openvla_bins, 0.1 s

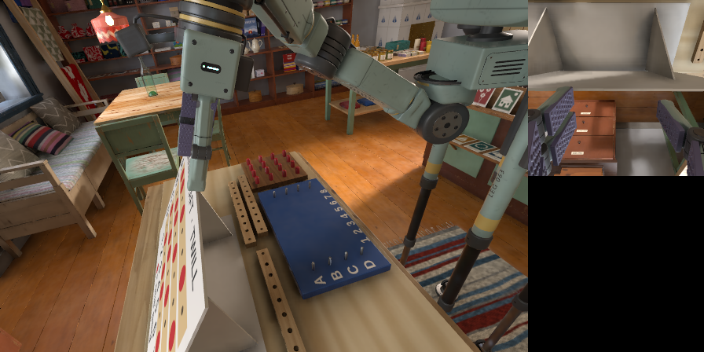R -89 -19 325, -23 86 45, 26 50 -82, 79. Base. Camera 472, -11 -83 -54

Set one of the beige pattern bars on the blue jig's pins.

139 141 122 128 128 127 93 128 128 128
